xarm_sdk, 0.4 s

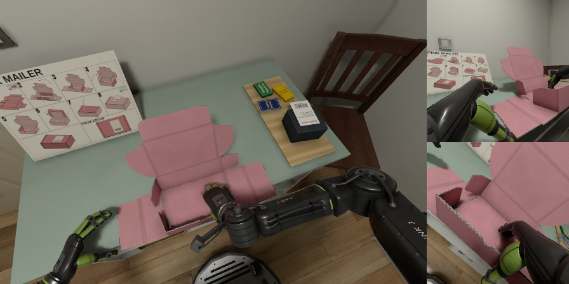R 396 -18 821, -6 2 -100, 99 13 -6, 96, tips 15 -11 123, 21 106 124, 4 106 126, -13 107 122, -28 104 102. L 433 293 843, 25 -76 -60, -82 16 -54, 96, tips 15 13 123, 21 -106 124, 4 -106 125, -12 -107 122, -28 -104 102. Base. Camera 287 24 1471, 46 -17 -87, -35 -94 0
right.set_servo_cartesian([396.0, -18.1, 821.0, -176.7, -1.5, 97.5])
right.set_gripper_position(850)
right.move_thumb(15.4, -11.1, 123.4)
right.move_index(21.1, 105.8, 123.8)
right.move_middle(3.6, 105.5, 125.5)
right.move_ring(-12.5, 106.8, 121.6)
right.move_little(-28.1, 104.4, 102.2)
left.set_servo_cartesian([432.5, 292.8, 842.7, -137.7, -36.0, -129.1])
left.set_gripper_position(850)
left.move_thumb(14.9, 12.5, 122.9)
left.move_index(21.3, -105.8, 124.1)
left.move_middle(3.7, -106.3, 125.0)
left.move_ring(-12.5, -106.8, 121.8)
left.move_little(-27.9, -104.2, 102.3)
base.move(0.0, 0.0, 0.0)

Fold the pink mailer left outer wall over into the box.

right.set_servo_cartesian([393.9, -19.1, 809.9, -173.7, -1.7, 97.6])
right.move_thumb(15.5, -11.5, 123.3)
right.move_index(21.0, 105.8, 123.8)
right.move_middle(5.6, 107.6, 126.8)
right.move_ring(-12.6, 106.7, 121.6)
right.move_little(-28.2, 104.3, 102.2)
left.set_servo_cartesian([434.7, 270.3, 816.7, -123.5, -38.1, -140.8])
left.move_thumb(15.0, 11.8, 123.3)
left.move_index(21.4, -105.1, 123.8)
left.move_ring(-12.4, -106.4, 121.8)
left.move_little(-27.8, -104.4, 102.8)
base.move(-0.1, 0.0, 0.0)
